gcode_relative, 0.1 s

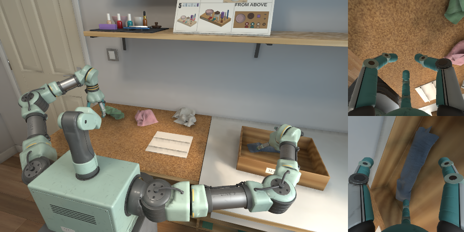R 580 -665 74, 73 -7 -68, -67 7 -74, 142, tips 0 -82 147, 71 41 147, -71 41 146. L 510 296 150, 9 0 -100, 100 4 9, 44, tips 0 30 146, 26 -15 147, -26 -15 147. Base. Camera -332 -365 666, 85 22 -47, 25 -97 1

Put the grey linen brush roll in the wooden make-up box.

T1 G91 G1 X-2.0 Y0.0 Z-5.6
T2 G91 G1 X0.0 Y0.0 Z0.0 A0.0 B0.0 C0.0 S43.9
